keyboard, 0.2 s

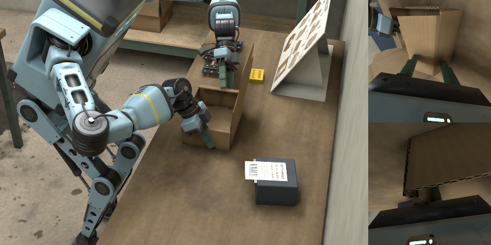R 85 1096 1363, 52 84 -14, 28 -1 96, 9. L 144 1031 1576, 2 66 -75, 41 68 61, 59. Base. Camera 1119, 0 60 80, 100 0 0

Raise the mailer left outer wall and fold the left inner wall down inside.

R> x3 L> a1 f2 s5 i5 q2 l3 x5
